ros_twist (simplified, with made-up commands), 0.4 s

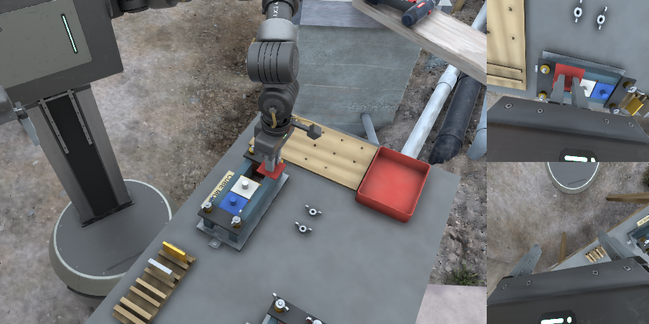R 361 -137 1138, 0 0 -100, 0 100 0, 110. L 543 370 971, 0 0 -100, 46 -89 1, 14. Base. Camera 1036 -24 1716, -54 34 -76, 53 85 1

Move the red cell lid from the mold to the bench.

right_twist: {linear: {x: 0.000, y: 0.000, z: 0.000}, angular: {x: 0.00, y: 0.00, z: 0.00}}
right_gripper: {position: 0.110}
left_twist: {linear: {x: 0.097, y: 0.047, z: -0.067}, angular: {x: 0.00, y: 0.00, z: 0.00}}
left_gripper: {position: 0.000}
cmd_vel: {linear: {x: 0.000, y: 0.000}, angular: {z: 0.000}}
